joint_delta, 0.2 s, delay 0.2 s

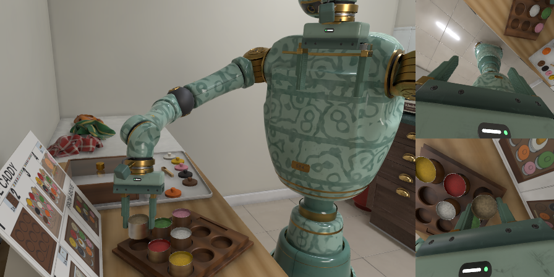R joints 73 22 -74 61 -135 86 -33, 618 -148 892, 17 16 -97, 70 -72 0, 49. L joints 128 41 -88 116 -100 122 -144, 358 152 1222, 0 -1 -100, 0 -100 1, 110. Torso joints 357. Base. Camera 988 446 1296, -68 -68 -27, -71 70 2

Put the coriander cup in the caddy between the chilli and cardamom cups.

R498502500500499495501490 B500500500
